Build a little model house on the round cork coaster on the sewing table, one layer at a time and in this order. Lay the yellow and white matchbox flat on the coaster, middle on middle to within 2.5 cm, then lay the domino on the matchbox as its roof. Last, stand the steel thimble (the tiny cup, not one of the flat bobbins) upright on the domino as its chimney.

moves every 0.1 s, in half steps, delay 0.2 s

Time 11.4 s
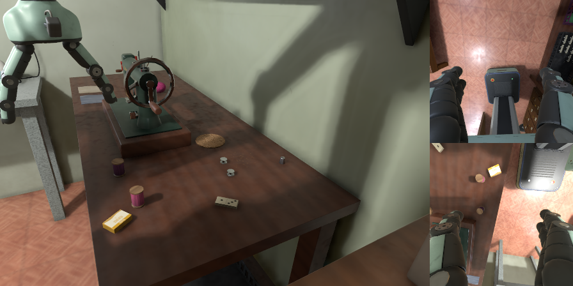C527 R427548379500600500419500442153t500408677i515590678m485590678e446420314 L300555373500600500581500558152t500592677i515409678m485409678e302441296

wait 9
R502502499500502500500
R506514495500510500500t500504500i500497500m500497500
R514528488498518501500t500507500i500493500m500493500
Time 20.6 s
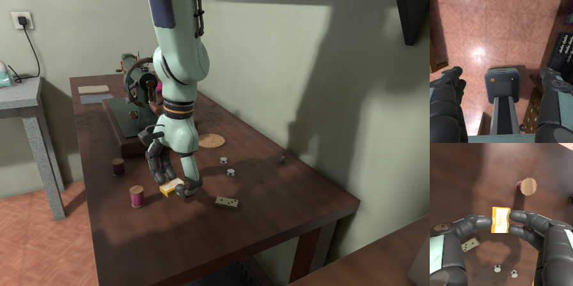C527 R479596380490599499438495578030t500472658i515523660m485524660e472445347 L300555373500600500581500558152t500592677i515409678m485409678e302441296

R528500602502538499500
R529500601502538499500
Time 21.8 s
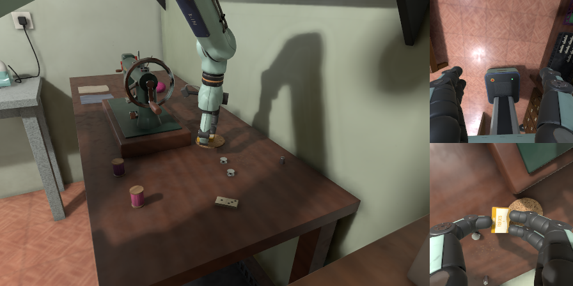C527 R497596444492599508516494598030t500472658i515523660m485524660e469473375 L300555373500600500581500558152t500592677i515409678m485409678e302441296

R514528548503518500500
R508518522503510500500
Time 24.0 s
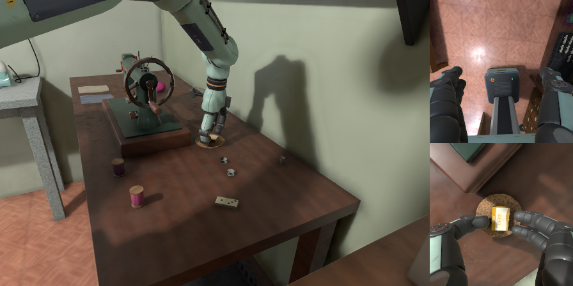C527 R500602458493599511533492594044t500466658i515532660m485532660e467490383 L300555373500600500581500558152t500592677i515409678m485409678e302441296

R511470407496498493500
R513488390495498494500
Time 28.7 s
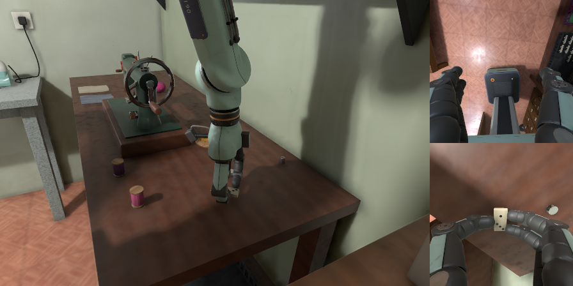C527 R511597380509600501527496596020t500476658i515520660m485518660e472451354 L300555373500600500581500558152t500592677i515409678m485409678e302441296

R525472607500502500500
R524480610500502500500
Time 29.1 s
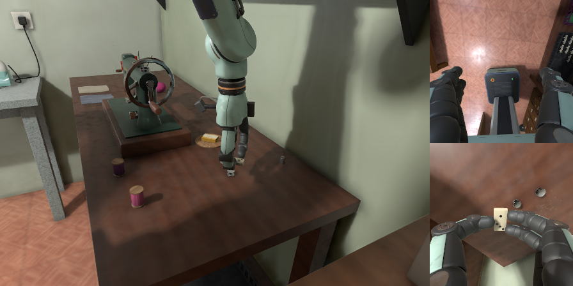C527 R515589400508600501528497596020t500476658i515520660m485518660e468451357 L300555373500600500581500558152t500592677i515409678m485409678e302441296

R497496612502502499500
R480502610502502499500i500496498
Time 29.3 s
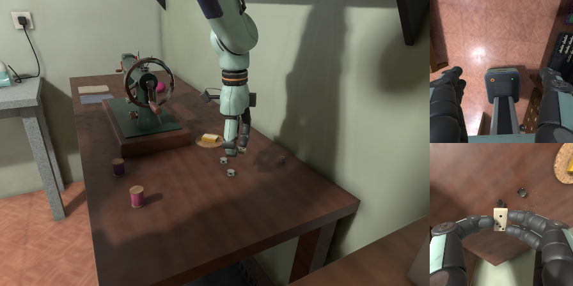C527 R517587411508600500529497596020t500476658i515520660m485518660e468455362 L300555373500600500581500558152t500592677i515409678m485409678e302441296

R465508605502502499500
R454514601502502499500
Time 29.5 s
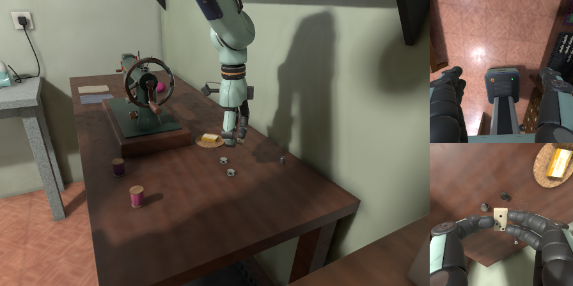C527 R516587423508600501530497595020t500476658i515520660m485518660e467461368 L300555373500600500581500558152t500592677i515409678m485409678e302441296

R450516599502502499500
R449522595502502499500
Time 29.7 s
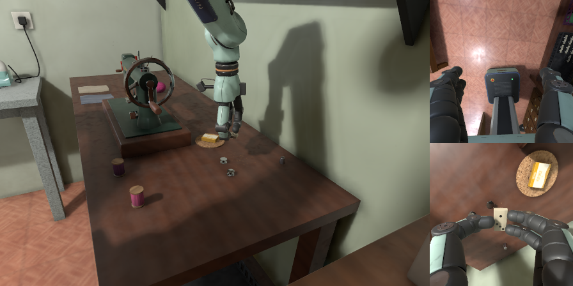C527 R512588434508600500531497595020t500476659i515519660m485518660e465466373 L300555373500600500581500558152t500592677i515409678m485409678e302441296

R452530589502502499500
R461536572
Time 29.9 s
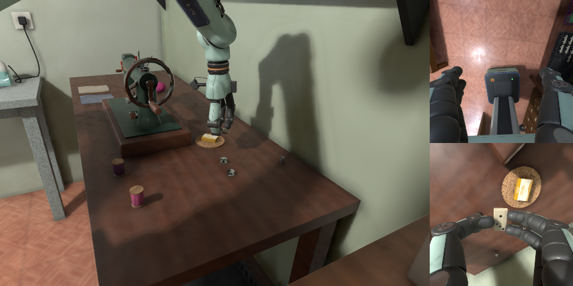C527 R507590444508600500532497595020t500476659i515519660m485518660e462472379 L300555373500600500581500558152t500592677i515409678m485409678e302441296

R477540548500502500500
R491532523
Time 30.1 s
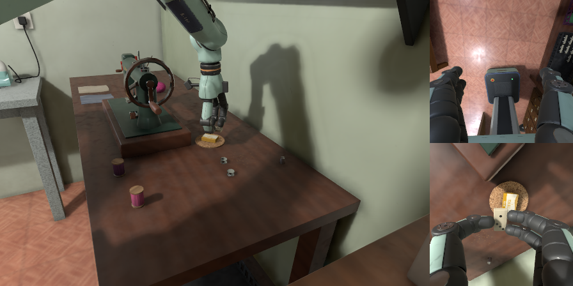C527 R502594453509600500532497595020t500476659i515519660m485518660e459479384 L300555373500600500581500558152t500592677i515409678m485409678e302441296

R498516507503500500500
hold
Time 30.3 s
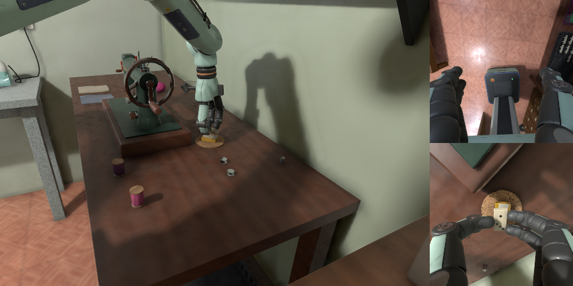C527 R500598458509600499533498594020t500476659i515519660m485518660e457486387 L300555373500600500581500558152t500592677i515409678m485409678e302441296

hold
hold
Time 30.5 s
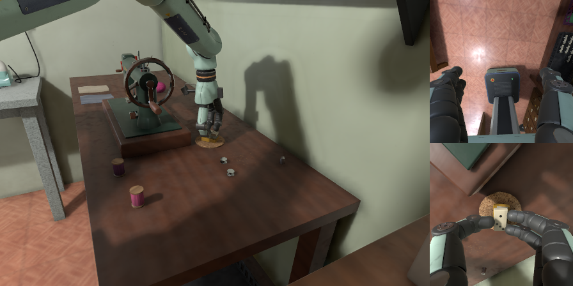C527 R500599458509600500533497594020t500476659i515519660m485518660e457489388 L300555373500600500581500558152t500592677i515409678m485409678e302441296

R500508503500502500500t500502499i500497499
R500514503500504500500t500501500i500499500m500499500
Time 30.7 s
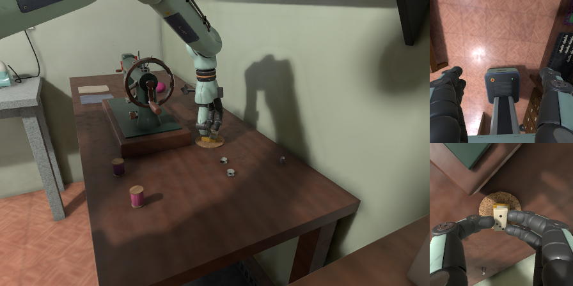C527 R500599458509600501533496594020t500476659i515519660m485518660e457488388 L300555373500600500581500558152t500592677i515409678m485409678e302441296

R498516501t500499500i500501500m500501500
R500508500
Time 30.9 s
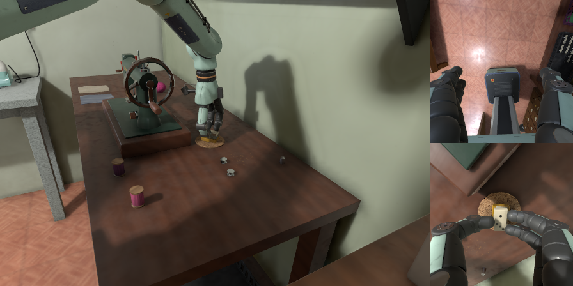C527 R499600458509600501534496594020t500476659i515519660m485518660e457488388 L300555373500600500581500558152t500592677i515409678m485409678e302441296

R500504500t500499500i500501500m500502500
Rt500499500i500501500
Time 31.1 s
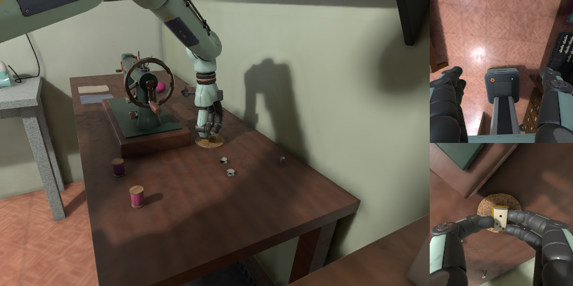C527 R499601458509600501535496594022t500475659i515520661m485519660e457490388 L300555373500600500581500558152t500592677i515409678m485409678e302441296

Rt500496500i500505500m500506500
Rt500494500i500507500m500508500
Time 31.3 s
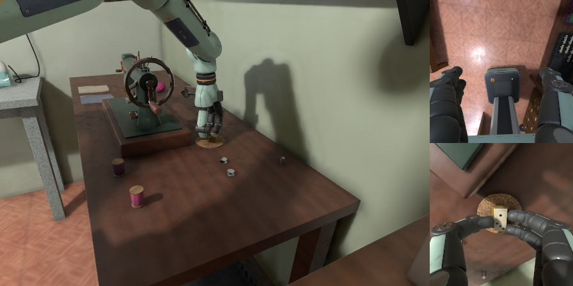C527 R500602458509600501535496594023t500475659i515520660m485520660e457490388 L300555373500600500581500558152t500592677i515409678m485409678e302441296

Rt500496500
hold
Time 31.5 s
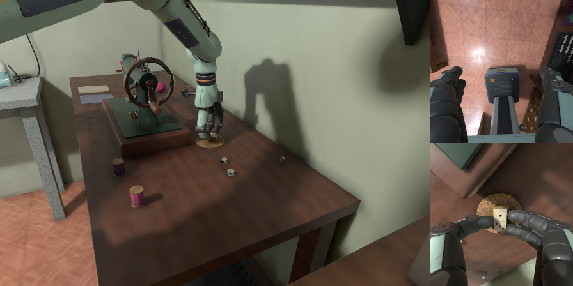C527 R500602458509600501535496594027t500473659i515523660m485522660e457490388 L300555373500600500581500558152t500592677i515409678m485409678e302441296

hold
R500486500
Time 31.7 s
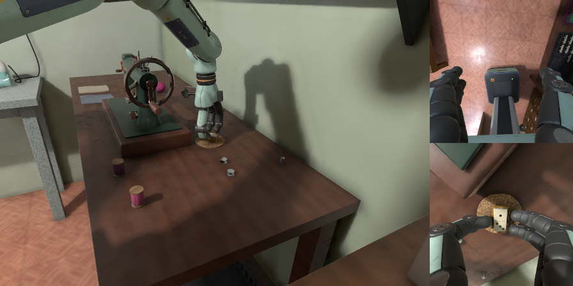C527 R499602458509600501535496594035t500470659i515527660m485527660e457490388 L300555373500600500581500558152t500592677i515409678m485409678e302441296

R503472497
R518456487502494496500
R538452476502490493500
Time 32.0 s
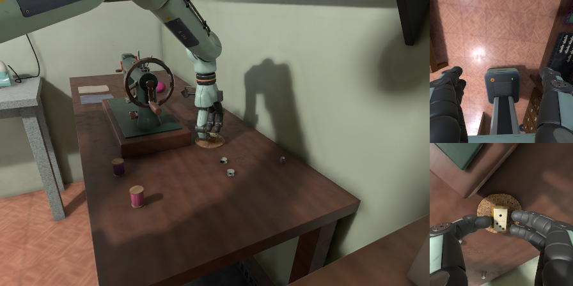C527 R500601458509600501535496594035t500470659i515527660m485528660e457490388 L300555373500600500581500558152t500592677i515409678m485409678e302441296

R564464462505484491500
R585482449505480488500
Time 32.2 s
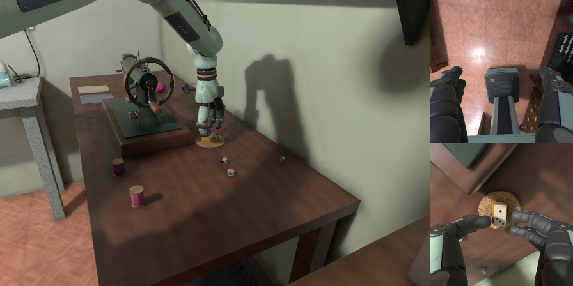C527 R501597458510600501533495594035t500470659i515527660m485528660e457486387 L300555373500600500581500558152t500592677i515409678m485409678e302441296

R594494445504480486500
R594498445506480485500
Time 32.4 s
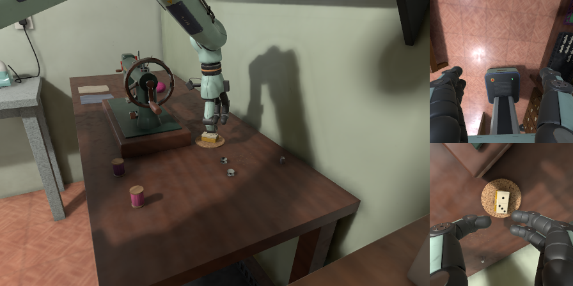C527 R507592454513599504528493596035t500470659i515528660m485528660e459481384 L300555373500600500581500558152t500592677i515409678m485409678e302441296

R594498445506480485500
R595500442506480485500
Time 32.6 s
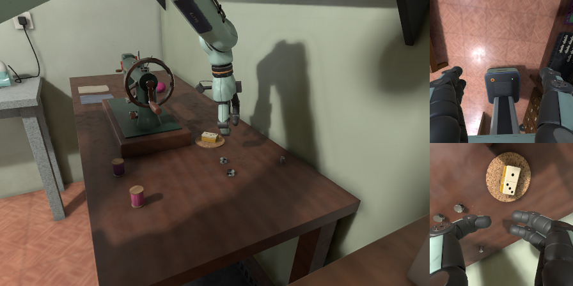C527 R517592448517598506520490597035t500470659i515528660m485528660e463477380 L300555373500600500581500558152t500592677i515409678m485409678e302441296

R596502443503480485500
R594506445503480485500
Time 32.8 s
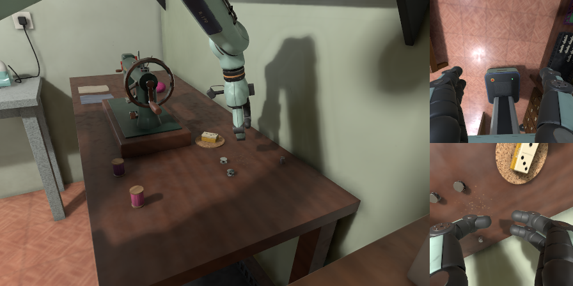C527 R527592443522597510512487598035t500470659i515528660m485528660e467475377 L300555373500600500581500558152t500592677i515409678m485409678e302441296

R587516448503480485500
R580526452503482485500
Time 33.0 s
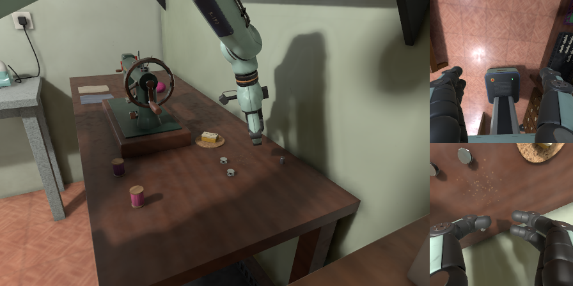C527 R537592437526596513504485599035t500470659i515528660m485528660e472473373 L300555373500600500581500558152t500592677i515409678m485409678e302441296

R559532464503486487500
R539532478502492490500
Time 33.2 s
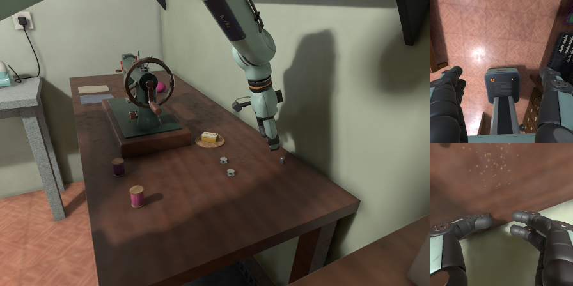C527 R547593431530594516496484599035t500470659i515528660m485528660e476474370 L300555373500600500581500558152t500592677i515409678m485409678e302441296

R518520490501496494500
hold
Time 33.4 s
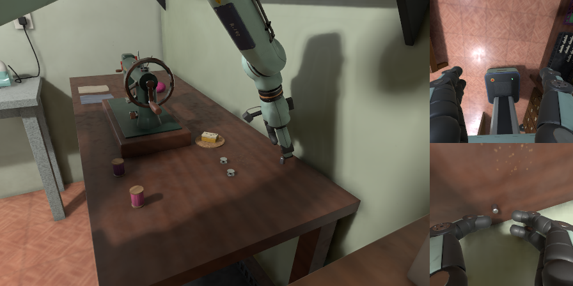C527 R554597427534592519490484598035t500470659i515528660m485528660e480476368 L300555373500600500581500558152t500592677i515409678m485409678e302441296

hold
hold
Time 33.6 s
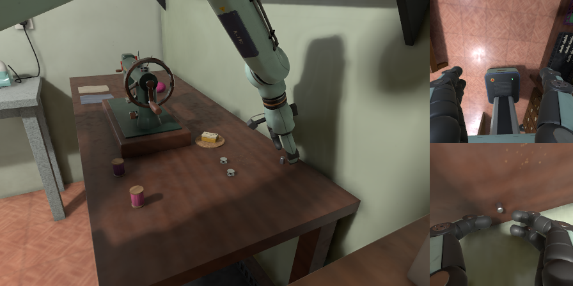C527 R556599426535591519488484598035t500470659i515528660m485528660e482477367 L300555373500600500581500558152t500592677i515409678m485409678e302441296

hold
R499512498t500506500i500496500m500496500
R499524498t500507500i500495500m500495500
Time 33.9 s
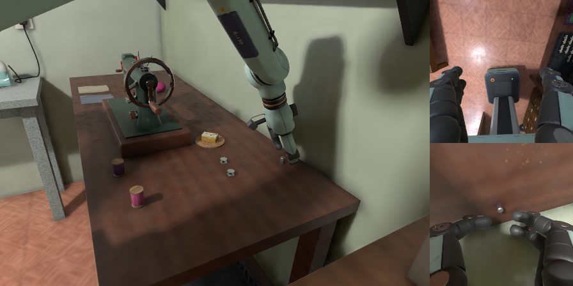C527 R556599426536591519487484598035t500470659i515528660m485528660e481477368 L300555373500600500581500558152t500592677i515409678m485409678e302441296

R500530500i500495500m500495500
R501526502t500503500i500494500m500495500
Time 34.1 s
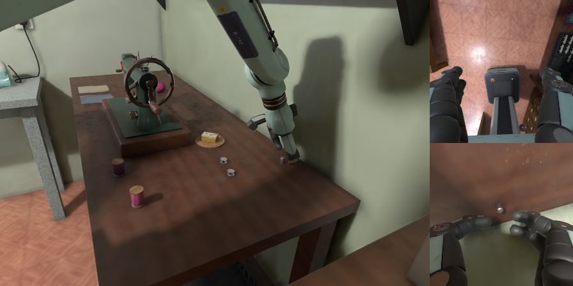C527 R556600426536591519488484598034t500471659i515527660m485527660e482478368 L300555373500600500581500558152t500592677i515409678m485409678e302441296

R500518500t500502500i500495500m500495500
R500510500t500502500i500495500m500495500
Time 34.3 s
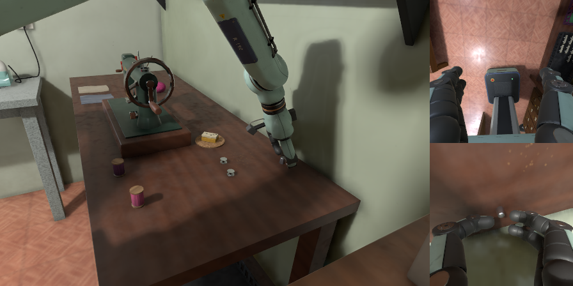C527 R556603426536591519488484598025t500476659i515523660m485524660e482480368 L300555373500600500581500558152t500592677i515409678m485409678e302441296

Rt500503500i500494500m500495500
Rt500504500i500495500m500495500
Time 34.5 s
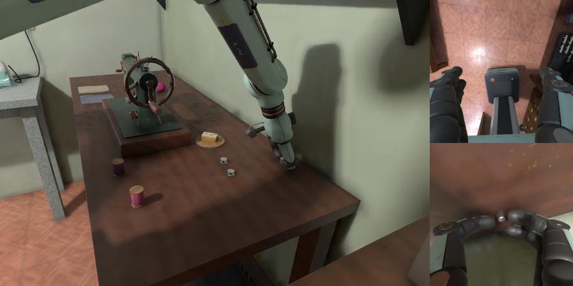C527 R556605426536591519488484598021t500477659i515520660m485521660e482482369 L300555373500600500581500558152t500592677i515409678m485409678e302441296

R499502498t500504500i500495500m500495500
Rt500504500i500495500m500495500
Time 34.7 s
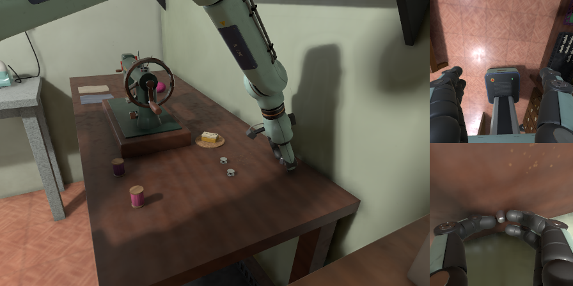C527 R556606426536591519488484598017t500478659i515517660m485518660e482482369 L300555373500600500581500558152t500592677i515409678m485409678e302441296

Rt500504500i500495500m500495500
R499502498t500499499i500499500m500495500
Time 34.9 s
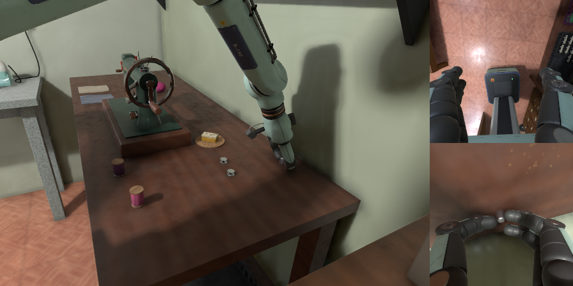C527 R556606426536591519488484598012t500481659i515515660m485515660e482482369 L300555373500600500581500558152t500592677i515409678m485409678e302441296

Rt500499499m500495500
Rt500502498i500498499m500500499
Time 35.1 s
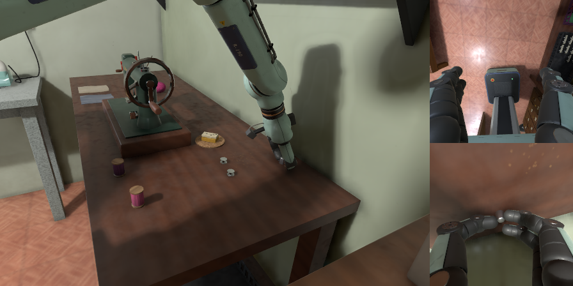C527 R556606426536591520488484598008t500482660i515513660m485512660e482482369 L300555373500600500581500558152t500592677i515409678m485409678e302441296

Rt500505498i500497499m500500499
R499494498t500504499
